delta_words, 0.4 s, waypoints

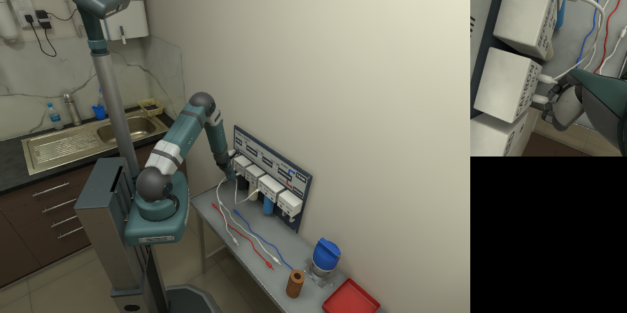R 0 960 1157, -1 54 84, 33 80 -51, 0, tips 14 36 106, 19 52 109, 7 45 62. Base. Camera 1933, 1 59 81, 100 -3 0

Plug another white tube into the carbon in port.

R left 2 up 5 away 3 tipaway 1 ccw 1t504497500i499508498m500499510 B501500499
